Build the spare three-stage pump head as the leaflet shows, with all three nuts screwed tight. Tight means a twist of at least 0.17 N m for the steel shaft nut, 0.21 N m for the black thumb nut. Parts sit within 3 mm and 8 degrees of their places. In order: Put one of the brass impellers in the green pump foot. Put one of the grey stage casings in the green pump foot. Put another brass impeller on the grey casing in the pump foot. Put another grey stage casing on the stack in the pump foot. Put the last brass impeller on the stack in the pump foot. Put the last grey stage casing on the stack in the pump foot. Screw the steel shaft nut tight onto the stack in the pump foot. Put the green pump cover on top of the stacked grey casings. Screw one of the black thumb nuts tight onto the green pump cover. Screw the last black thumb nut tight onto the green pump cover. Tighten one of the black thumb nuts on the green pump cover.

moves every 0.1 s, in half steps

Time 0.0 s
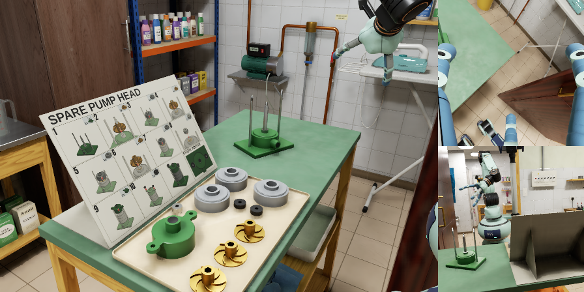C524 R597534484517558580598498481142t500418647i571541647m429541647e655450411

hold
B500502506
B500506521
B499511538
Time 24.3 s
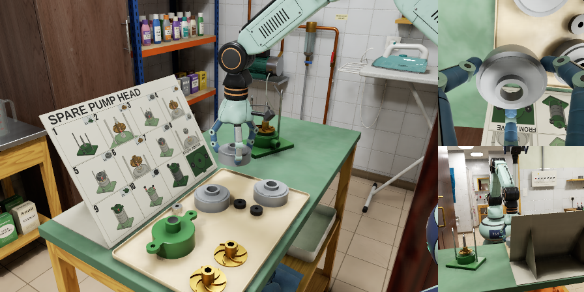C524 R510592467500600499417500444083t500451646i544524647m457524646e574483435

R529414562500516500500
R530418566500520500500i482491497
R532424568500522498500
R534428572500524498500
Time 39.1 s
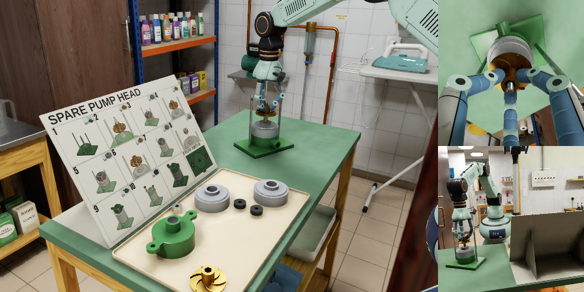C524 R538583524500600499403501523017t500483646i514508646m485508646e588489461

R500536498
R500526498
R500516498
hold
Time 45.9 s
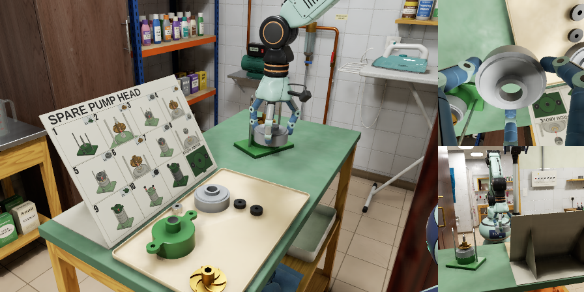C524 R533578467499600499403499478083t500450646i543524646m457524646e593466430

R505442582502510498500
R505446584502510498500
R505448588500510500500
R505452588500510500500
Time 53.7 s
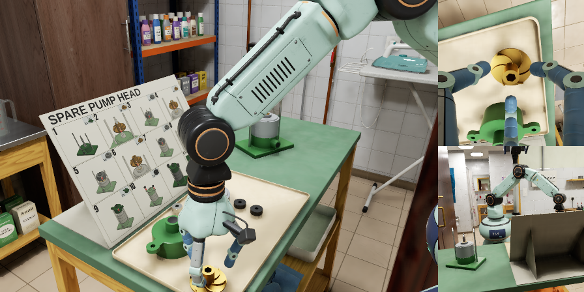C524 R493607373500600500403500476055t500463647i530517646m470517646e560493392

R500516500t500512500i491495500m509495500
R500514500t500504499i496498499m505497499
R500510500t500514495i483491493m517490493
R500506500t500504499i496497499m505497499
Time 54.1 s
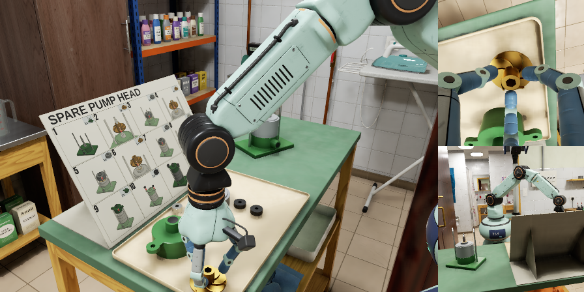C524 R493610373500600500403500476035t500472645i521513645m479512645e559495392

R500504500t500513496i486492494m514492494
Rt500497502i503501502m498501502
Rt500496502i507504503m493504503
Rt500493504i510506505m490506505
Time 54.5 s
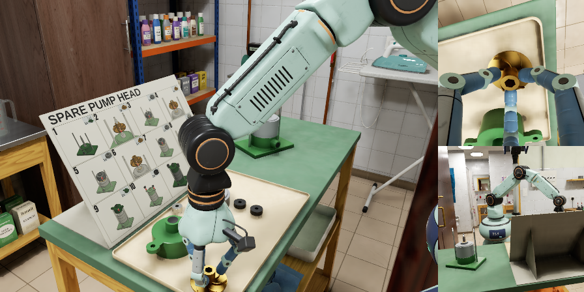C524 R493610373500600500403500476026t500477645i517510644m483509644e559495392

Rt500502502i500500503m500500503
Rt500511501i491495501m509495501
Rt500513500i489494500
Rt500504499i495497498m505497498
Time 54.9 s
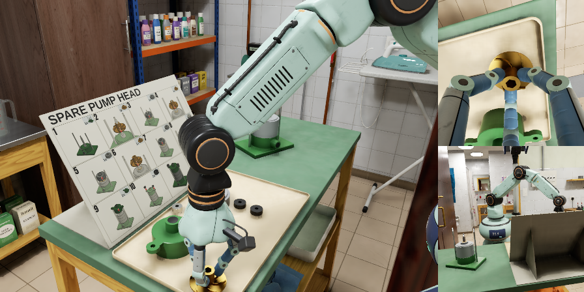C524 R493610373500600500403500476018t500483648i515509648m485508648e559495392

Rt500505497i493496496m507496496
Rt500505496i493495495m507496495
Rt500508497i491495496m509495496
hold
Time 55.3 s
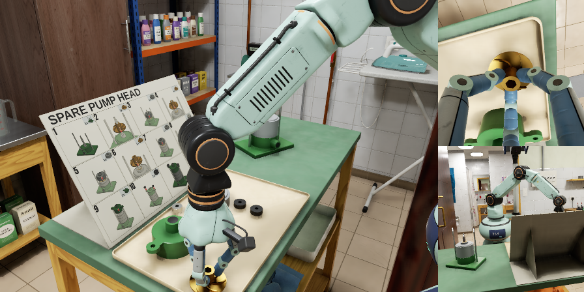C524 R493610373500600500403500476017t500483646i515508646m486508646e559495392

hold
R500496500i491495496
R500490502
R500470504
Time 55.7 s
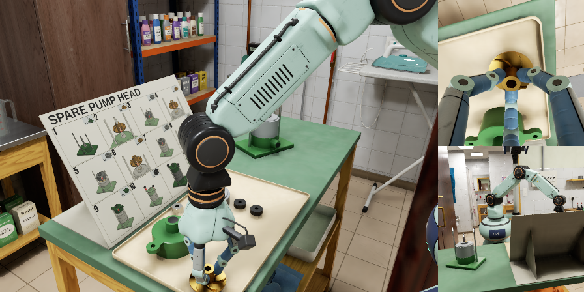C524 R493609374500600500403500476017t500483647i515508647m487508647e559495392

R503450510
R510436535
R519430561500504500500t500508496i490494495m509494495
R523432579500506500500t500509496i489494494m510493495
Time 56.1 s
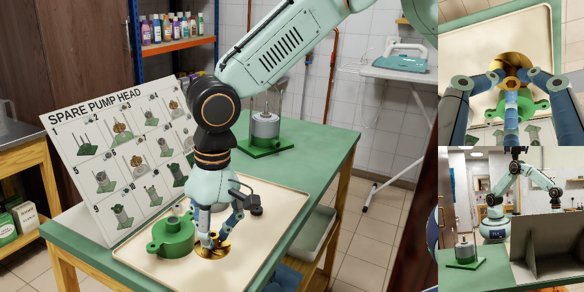C524 R496595383500600500402500478017t500484647i515508647m487508647e565485397

R525440588500506500500i488493494m511493494
R525448590500508500500
R527452590500508498500m510493494
R527454592502508498500
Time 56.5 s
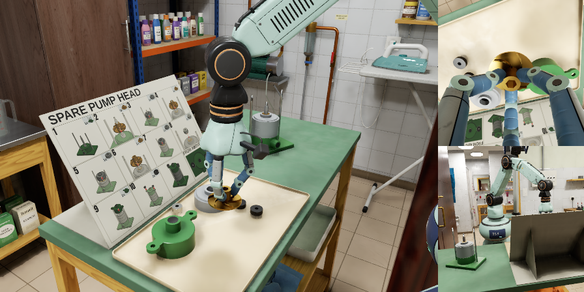C524 R502583403500600500401499484016t500484647i515508647m487508646e574475407

R527456594502510500500
R529458596500510500500
R529460596500510498500
R529462596502512498500
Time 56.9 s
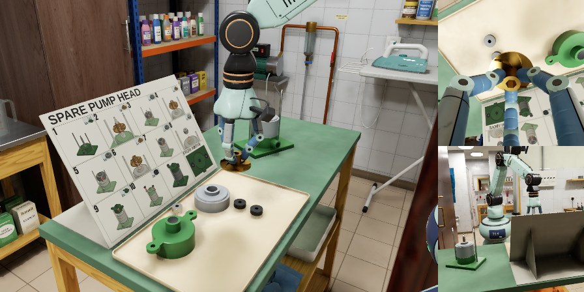C524 R508574425499600500400499492016t500484647i515508647m487508646e582469415

R528462598502512500500
R528464598500512500500
R528466598500512498500
R528468598502512498500
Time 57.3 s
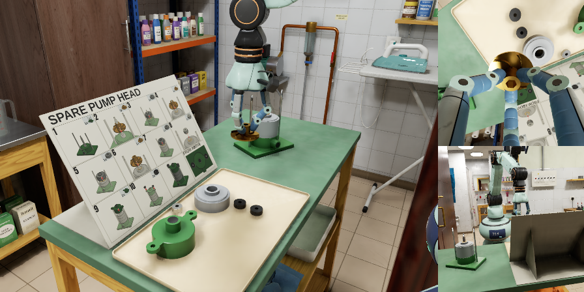C524 R515566447500600500400500501016t500484647i515508647m487508646e589466422

R528470598502512500500
R528470598502512500500
R528472600502512498500
R528476600500510500500
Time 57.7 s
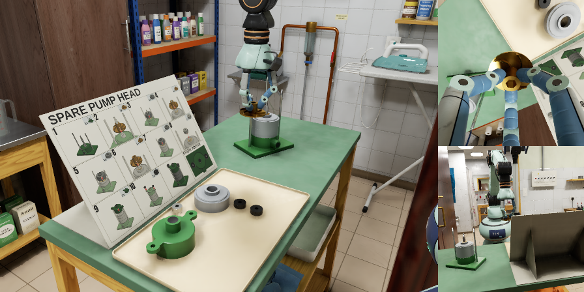C524 R521560468500600500400500510016t500484647i515508647m487508646e592466429

R530478602500510500500
R530480602502512500500
R530484602502512500500
R530488602500510498500
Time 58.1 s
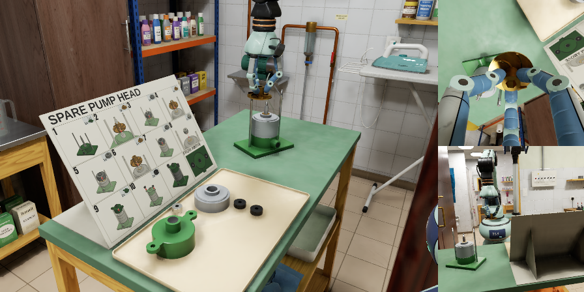C524 R528556491499600500402499518016t500484647i515508647m487508646e593469437

R528492602500508498500
R530498604502508500500
R530508600502508500500i487494494m509492495
R529524596502508500500
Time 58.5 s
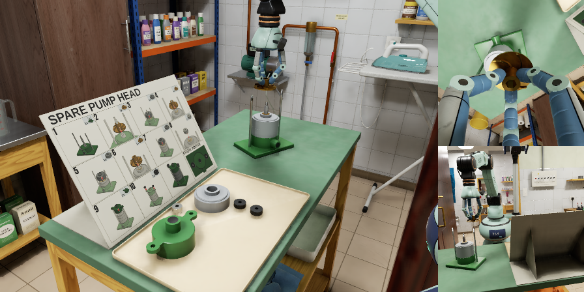C524 R535557513500600500403500524016t500484647i514508647m486507646e592476449

R525540586502506500500
R517552557502504500500
R507552524
R502532506
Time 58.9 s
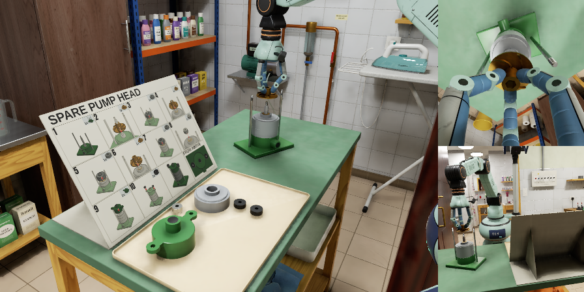C524 R538567524500600500404500526016t500484647i514508647m486507647e591484458

hold
hold
Ri489493494m511494494
R500500500
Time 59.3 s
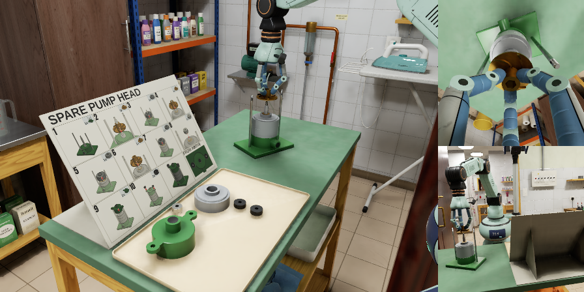C524 R538568524500600500404500526016t500484647i514508647m486507647e590484458

R500504500
R500510498
R500512498500498500500
R500514498
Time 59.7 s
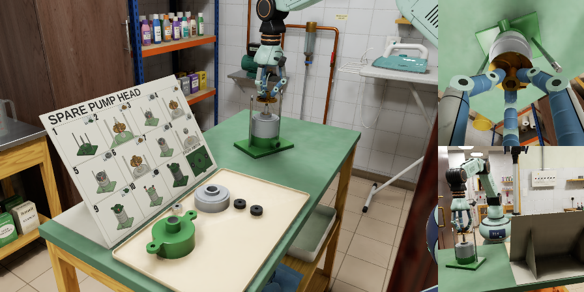C524 R538570524500600501403500526016t500484647i514508647m486507647e590485458

R500516498500498500500
R500518500
R500516500
R502516500
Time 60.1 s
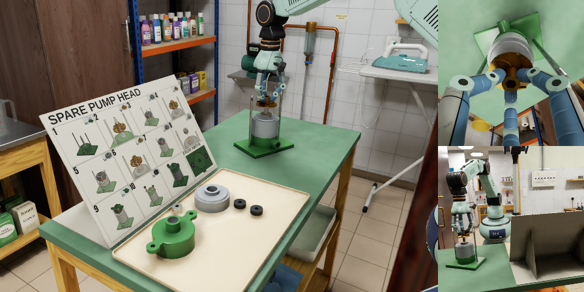C524 R538574524500600500403500525016t500484647i514508647m486507647e590486459

R502518500
R500520500
R500522500
R500524498
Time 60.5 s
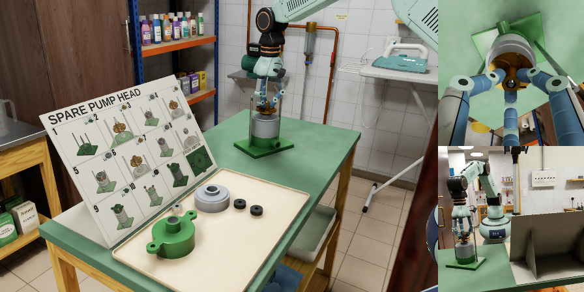C524 R538578524500600500403500525016t500484647i514508647m486507647e589487460

R500520498
R500514500
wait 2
Rt500507497i492495496m508495496
R500498498t500502499i497498499m503498499
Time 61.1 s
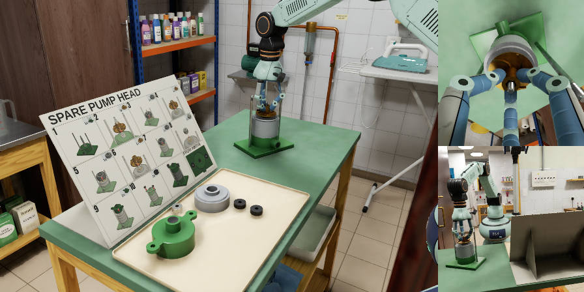C524 R538581524500600501403500525016t500484647i514508647m486507647e589488460

R500494498t500499500i501501500m499501500
R500488500500498500500t500497500i503501500m498501500
R500476500500490500500t500495500i504502500m496502500
R500466500500480500500t500483499i514508499m486509499
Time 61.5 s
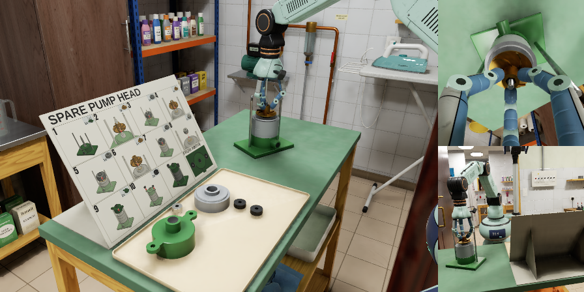C524 R538579524500600500402500522022t500480647i516509647m483509647e589487460

R500454500498464500500t500474500i523513500m476514499
R500446500498456500500t500466500i530517500m470518500
R498444500500470500500t500470500i528516500m472516500
R496446492
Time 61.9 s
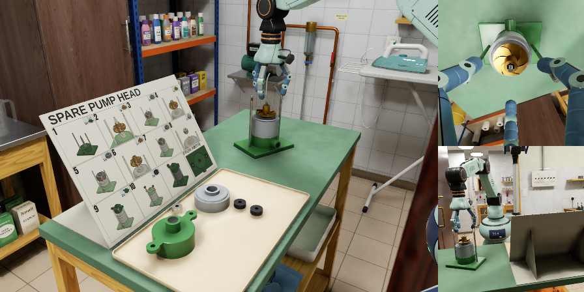C524 R538569524500600500400500498079t500451647i540523647m459523647e591484458

R482456463502498502500i510506499
R466468432508498506500
R457488409517496519500
R454506397526492530500
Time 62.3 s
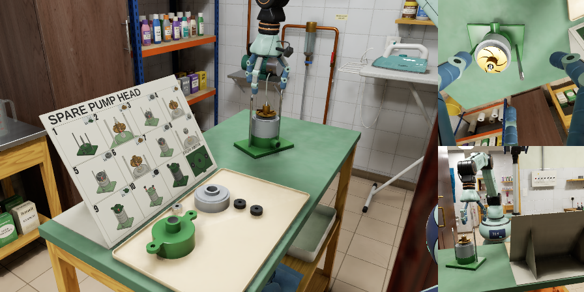C524 R531561511492599507400493494109t500437647i554531647m446531647e593473446

R456518395530492538500
R456526395528492540500
R454530397518490531500
R452534399509488523500
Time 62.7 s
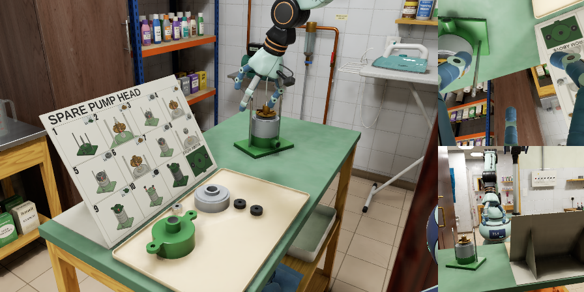C524 R520566488466591525406470483110t500437647i554531647m446531647e600462430

R451540403501488512500
R450544401496488504500
R449546403488488491500
R449548403483488479500
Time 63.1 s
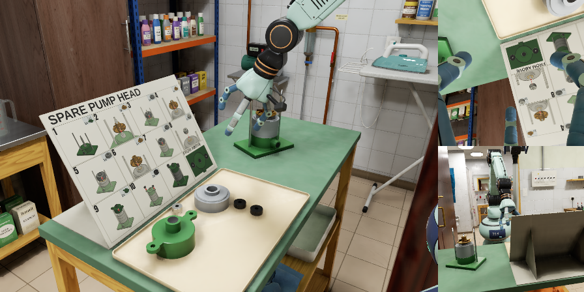C524 R509575466462590519409467476110t500437647i554531647m446531647e594464426

R449550409480488467500
R449554413478490457500
R451562413481492455500
R454566421486494461500
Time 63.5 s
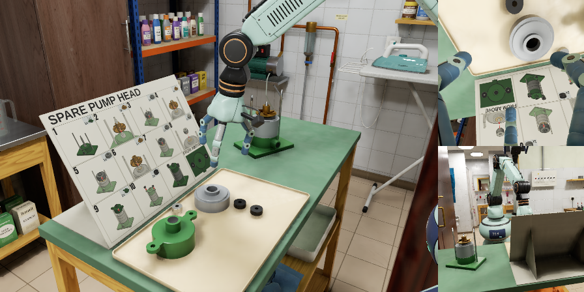C524 R499587446490599504404491472110t500437647i554531646m446531647e575478425

R469560442491494477500
R484548467
R495524488498500500500
R500508498500500500500
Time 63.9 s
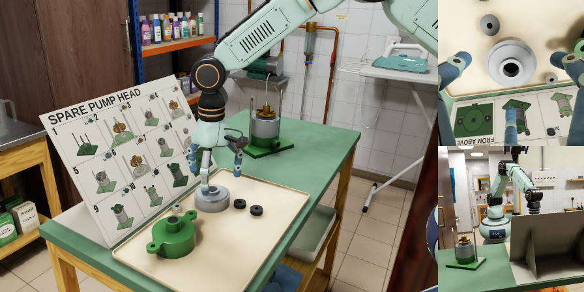C524 R494598437500600500405500470110t500437647i554531646m446531647e566488423

hold
R500500500
R500504500t500505500i496498500m504498500
R498524500t500509500i493496501m507496501
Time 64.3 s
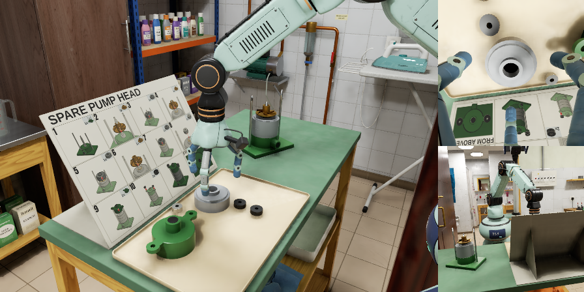C524 R494598437500600500405500470108t500438647i554531646m446531647e565488423

R498544500t500504500i497498500m503498500
R498548500t500506500i492495500m507496500
R498542500500500502500t500498500i501500500m499501500
R500532500t500503500i493496500m507496500
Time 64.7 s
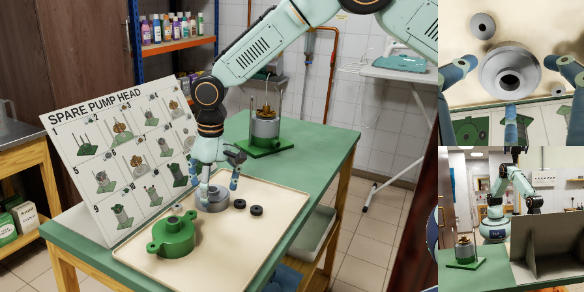C524 R494607437500600500405500470094t500445647i547527647m452527647e562493424

R502524500t500497500i504502500m497502500
hold
R500502500
hold
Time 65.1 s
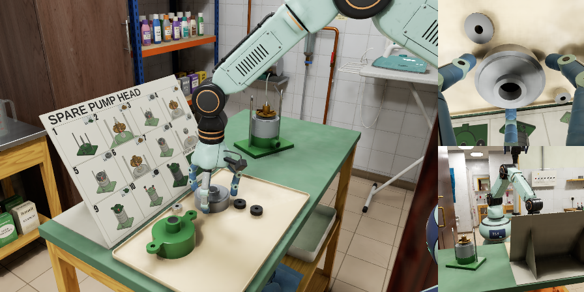C524 R494611437500600500405500470100t500442647i550529647m450529647e561495424

hold
Rt500507500i495497500m504498500
Rt500513500i490494500m510495500
Ri490494500m510495500
Rt500497500i499500500m500500499
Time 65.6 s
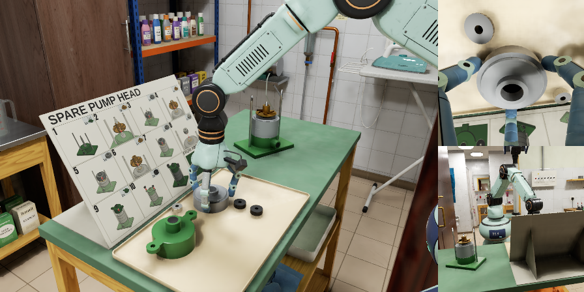C524 R494611437500600500405499470085t500451647i544525647m456526647e561495424

Rt500499499i495498499m504497499
Rt500506499i488494499m511493499
Rt500512499i483490498m517490498
Rt500511499i484491498
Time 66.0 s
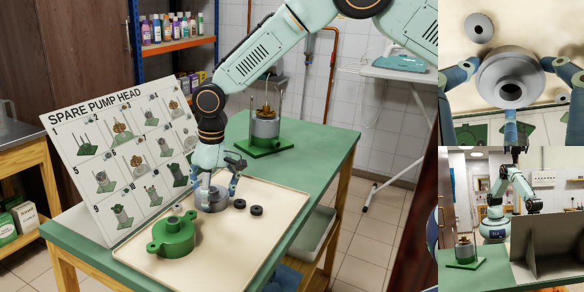C524 R494611437500600500405500470083t500450647i543524647m456524647e561495424

hold
Rm515492498
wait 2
R500498500
R500492502
R500470502
R504446508
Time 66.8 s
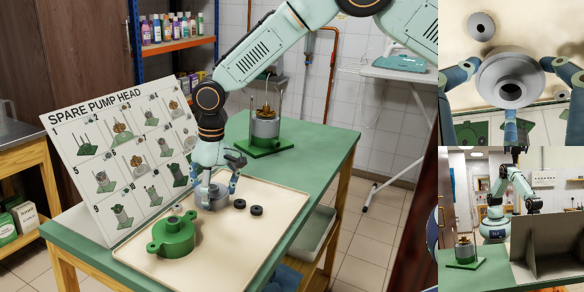C524 R494608438499600500405499470083t500450647i543524647m456524647e562493424

R514430527500502500500
R523422549
R530422564500504498500
R536428572500506498500
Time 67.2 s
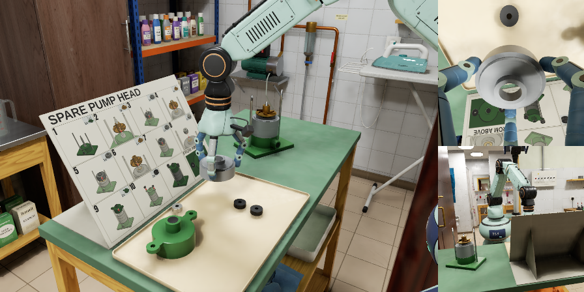C524 R499592447499600500404499472083t500450647i542524647m456524647e570484427

R538434576500508500500
R540440578500508500500
R539444580500508498500
R539446584500508498500
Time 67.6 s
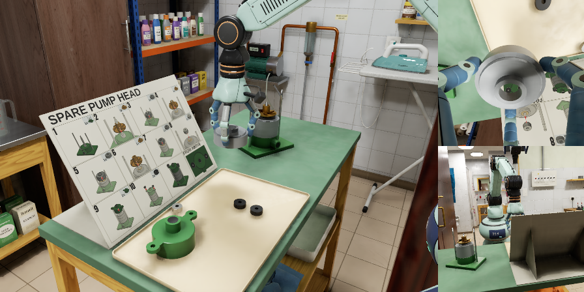C524 R507578464499600500403499478083t500450647i542524647m456524647e579477432

R541448585500510498500
R541450585500510500500
R543454585502508500500
R543456587502508498500
